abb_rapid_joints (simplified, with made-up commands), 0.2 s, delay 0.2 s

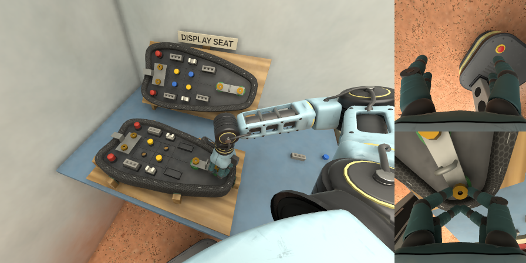R joints 73 73 -98 132 -108 79 -48, 315 -249 902, -8 -3 -100, 34 -94 0, 20, tips 18 -18 130, 19 18 130, -19 6 127, -19 -5 127. L joints -21 28 -41 52 -163 18 -30, 63 318 485, 0 0 -100, 48 -88 0, 112, tips 19 66 131, 19 -66 131, -19 -66 131, -19 66 131. Torso joints 755. Base. Head -29 50. Camera 119 -37 1451, 56 -31 -77, -48 -88 0
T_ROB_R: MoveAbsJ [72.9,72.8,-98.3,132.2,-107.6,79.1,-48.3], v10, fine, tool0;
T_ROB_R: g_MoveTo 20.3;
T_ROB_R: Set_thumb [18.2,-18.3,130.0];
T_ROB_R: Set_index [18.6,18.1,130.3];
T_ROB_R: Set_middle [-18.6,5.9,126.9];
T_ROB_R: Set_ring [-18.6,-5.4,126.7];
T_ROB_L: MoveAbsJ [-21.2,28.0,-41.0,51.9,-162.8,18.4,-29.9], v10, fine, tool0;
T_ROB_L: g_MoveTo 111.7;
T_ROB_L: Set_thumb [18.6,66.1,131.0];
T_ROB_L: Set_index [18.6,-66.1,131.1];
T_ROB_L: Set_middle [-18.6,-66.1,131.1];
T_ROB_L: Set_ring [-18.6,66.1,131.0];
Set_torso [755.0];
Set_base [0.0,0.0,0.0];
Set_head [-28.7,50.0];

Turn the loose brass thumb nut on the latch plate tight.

T_ROB_R: MoveAbsJ [71.3,72.7,-96.5,132.2,-106.9,78.9,-34.7], v40, fine, tool0;
T_ROB_R: g_MoveTo 7.7;
T_ROB_R: Set_thumb [18.1,-19.4,130.1];
T_ROB_R: Set_index [18.6,19.4,130.4];
T_ROB_R: Set_middle [-18.6,7.2,127.0];
T_ROB_R: Set_ring [-18.6,-6.5,126.9];
T_ROB_L: MoveAbsJ [-21.2,28.0,-41.0,51.8,-162.8,18.4,-29.9], v10, fine, tool0;
Set_base [0.0,0.4,0.0];
